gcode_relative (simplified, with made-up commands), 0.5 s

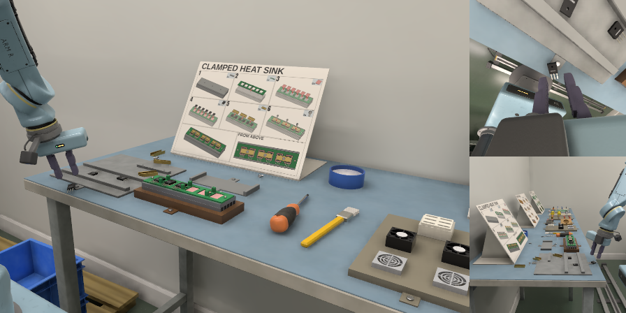R 355 152 39, 25 -4 -97, 69 -69 21, 24. Base. Camera -156 -639 335, 81 52 -28, 54 -84 2

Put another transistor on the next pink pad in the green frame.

G91 G1 X6.5 Y-1.8 Z-22.2 A1.2 B1.5 C0.5 S23.9
